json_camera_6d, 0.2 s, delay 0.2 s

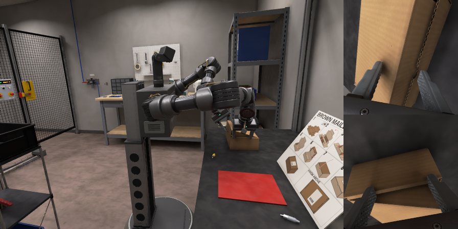R 397 125 1051, 12 74 67, -98 0 17, 81. L 365 79 1175, 61 79 10, -78 56 28, 56. Base. Camera 476, -5 -97 -24
{"right": {"position": [0.397, 0.125, 1.051], "rotation": [-0.126, 0.678, -0.724, -0.985, 0.004, 0.175], "gripper": 0.081}, "left": {"position": [0.365, 0.079, 1.175], "rotation": [-0.166, 0.244, -0.956, -0.778, 0.563, 0.278], "gripper": 0.056}, "base": [0.000, 0.000, 0.000]}

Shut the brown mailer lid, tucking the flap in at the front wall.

{"right": {"position": [0.376, 0.130, 0.968], "rotation": [-0.118, 0.594, -0.796, -0.970, 0.104, 0.221], "gripper": 0.064}, "left": {"position": [0.357, 0.094, 1.181], "rotation": [-0.174, 0.234, -0.956, -0.923, 0.300, 0.242], "gripper": 0.055}, "base": [0.000, 0.000, 0.000]}
